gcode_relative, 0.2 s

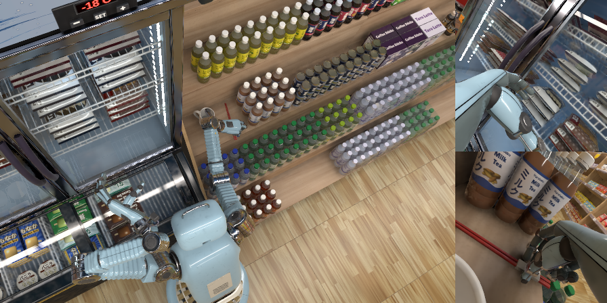R 658 -474 16, 3 3 -100, -26 -96 -4, 22, tips 16 70 127, 26 109 127, 7 108 127, -9 63 72, -20 61 63. L 443 176 670, 76 -61 -23, -62 -78 2, 108, tips 16 -23 126, 25 -155 127, 7 -155 127, -11 -156 122, -28 -156 103. Camera 2 182 2021, 26 -26 -93, -48 -87 11

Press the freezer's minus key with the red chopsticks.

T1 G91 G1 X0.2 Y0.3 Z0.0 A0.0 B0.0 C0.0 S13.6
T1 M100 (thumb) 0.0 1.4 -1.0
T1 M100 (index) 0.1 -1.7 -0.1
T1 M100 (middle) 0.0 -3.0 -0.1
T2 G91 G1 X0.0 Y0.2 Z0.0
